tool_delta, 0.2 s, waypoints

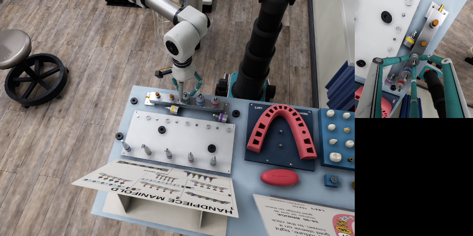R -30 803 501, 0 100 0, 24 0 97, 32, tips 0 -23 199, 19 11 200, -19 11 199. Base. Camera 868, -7 89 45, 100 8 0

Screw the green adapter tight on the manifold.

R500500506500500477496t500504500i499500499m500500501 B500500500
